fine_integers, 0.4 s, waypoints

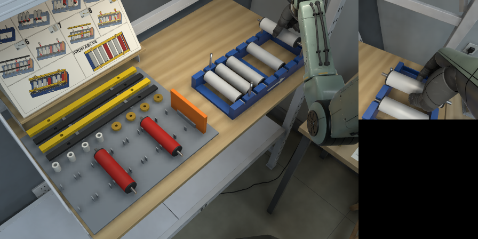R 673 -60 132, 22 28 -93, 57 -81 -11, 17, tips 20 32 148, 20 82 150, 8 54 76, -14 52 67. Base. Camera -195 378 855, 60 -7 -80, -12 -99 -1
67252,-6030,13159,-27741,-8437,-4391,1745,1981,3156,14817,1995,8194,14987,803,5428,7553,-1352,5177,6684,0,0,0

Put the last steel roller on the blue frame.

67713,-6359,8622,-27746,-8403,-4447,247,2197,4948,14320,2256,6338,14490,806,5381,7590,-1350,5180,6677,0,-2,-1
